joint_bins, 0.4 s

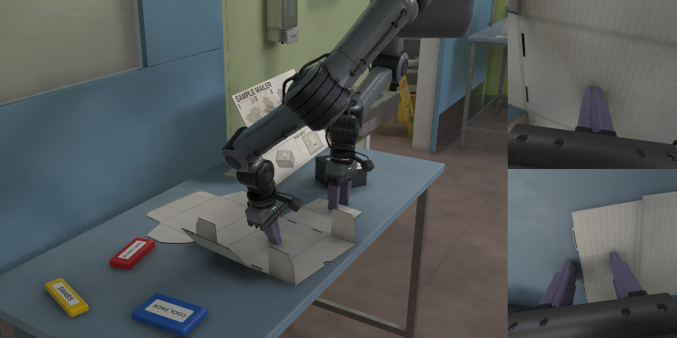R joints -8 26 -59 104 -17 -71 111, 169 -47 865, 5 7 -100, 54 84 9, 49. L joints 44 38 -90 82 -54 -12 87, 334 170 865, -19 -25 -95, 57 76 -32, 0. Torso joints 658. Base. Camera 252 1482 1574, 9 -92 -37, -100 -9 -2

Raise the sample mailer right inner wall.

130 123 129 124 127 126 127 131 128 128 128 128 128 128 128 0 128 128 128 128
